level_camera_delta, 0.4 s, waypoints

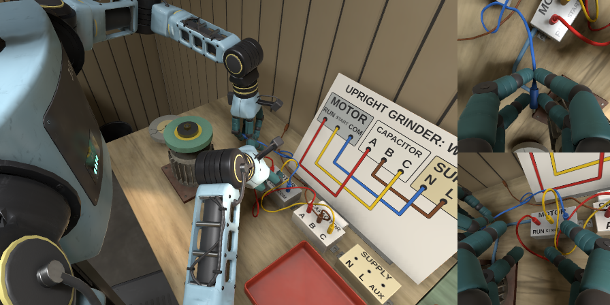R 72 499 441, 41 67 62, 53 38 -76, 61, tips 19 -39 131, 19 38 131, -19 21 131, -19 -21 131. L 46 520 573, 9 100 -3, -44 1 -90, 0, tips 19 7 131, 19 -8 131, -19 -11 133, -19 12 134. Base. Camera 1453, -1 72 70, 100 2 0

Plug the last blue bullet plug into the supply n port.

R497445538528494556501t500500500i500500500m500500500r500500500 L499445493485498470500t500500500i500501499m500509497r500491497 B500500500
